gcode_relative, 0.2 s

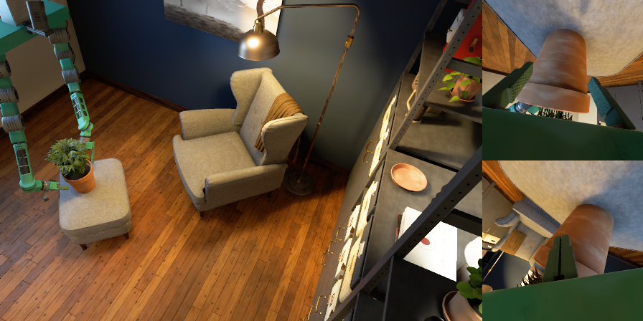R 442 -411 528, 47 64 -61, -78 -2 -63, 1. L 382 -187 546, 26 -62 -74, 94 34 4, 104. Base. Camera 1866 -1280 2413, -20 64 -74, 91 40 10

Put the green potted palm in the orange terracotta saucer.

T1 G91 G1 X1.5 Y6.9 Z-0.3 A0.0 B0.0 C0.0 S0.0
T2 G91 G1 X3.5 Y-6.4 Z-0.6
